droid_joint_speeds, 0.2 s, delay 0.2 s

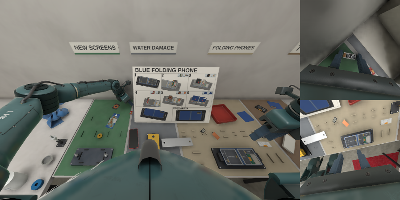R joints 106 103 -96 138 -85 99 35, 256 -380 1031, 0 1 -100, 0 -100 -1, 43. L joints 77 25 -107 58 103 -45 -26, 612 147 817, 22 -31 -93, -81 -59 1, 43. Torso joints 430. Base. Head 0 46. Camera 110 0 1359, 69 0 -72, 0 -100 0

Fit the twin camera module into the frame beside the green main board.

[0.00, 0.00, 0.00, 0.00, 0.00, 0.00, 0.00, 0.61, 0.06, 0.08, -0.01, 0.13, -0.03, -0.02, 0.06, 0.72, 0.001, 0.000, 0.000, 0.00, 0.00, 0.00]
